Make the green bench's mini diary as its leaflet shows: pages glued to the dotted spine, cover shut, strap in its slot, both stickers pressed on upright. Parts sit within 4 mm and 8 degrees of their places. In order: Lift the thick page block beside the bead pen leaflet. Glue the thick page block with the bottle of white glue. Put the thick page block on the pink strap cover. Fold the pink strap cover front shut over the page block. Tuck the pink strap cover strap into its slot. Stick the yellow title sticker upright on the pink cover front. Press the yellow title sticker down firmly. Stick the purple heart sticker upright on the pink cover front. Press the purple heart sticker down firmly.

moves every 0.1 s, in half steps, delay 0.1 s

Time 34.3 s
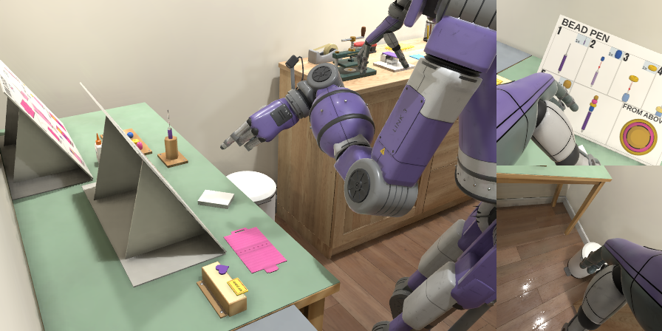C528 R594599577524596488412527540096t515488623i521606624m504606625r487607622e671573556 L494611488433563539548498587051t515498624i515408625m506457574r490460566e557606424

L499500502 B502492513
B503489517
B504486522
B504484527
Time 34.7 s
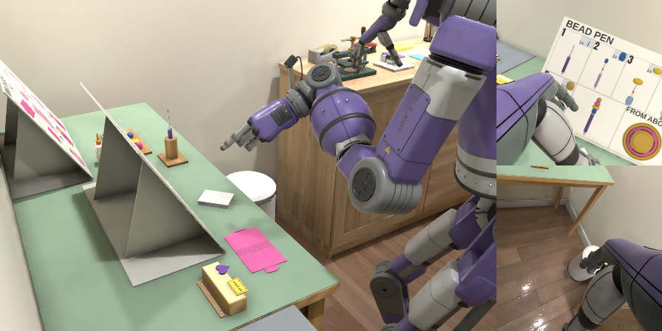C528 R590599580524596489411527536096t515488623i521606624m504606625r487607622e668573561 L494611486431563536545498590051t515498624i515408625m506457574r490460566e559606425

B505482531
B505479534
B506477537
B507475541
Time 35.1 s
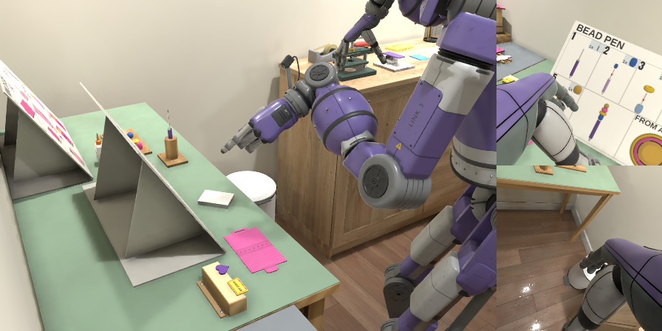C528 R580599586525596492408527527096t515488623i521606624m504606625r487607622e660572575 L494611484428563529536498593051t515498624i515408625m506457574r490460566e564606429

B508472546
B508471548
B509469551
B509467553
